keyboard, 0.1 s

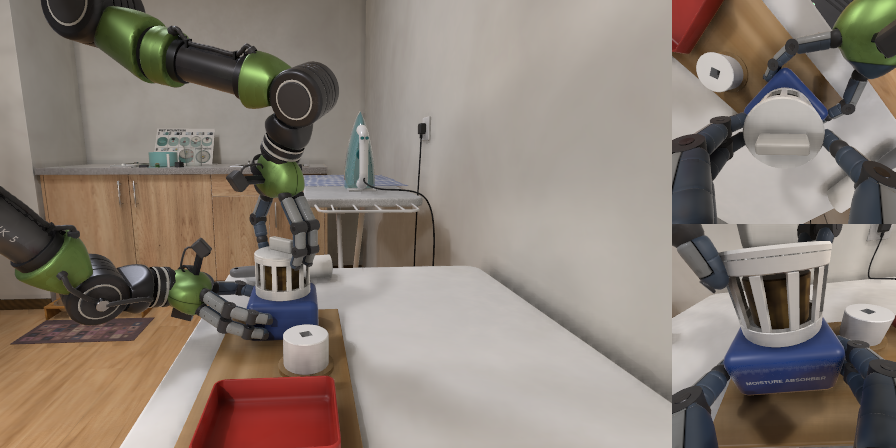R -113 246 588, 95 29 8, 8 0 -100, 99, tips 0 -58 146, 12 58 147, -12 58 147. L -82 156 591, 3 100 -2, -70 4 71, 76, tips 0 47 145, 12 -46 147, -12 -46 147. Base. Camera 1028, 0 19 98, 100 0 0

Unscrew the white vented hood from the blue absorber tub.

R> x15 L> q10 x15
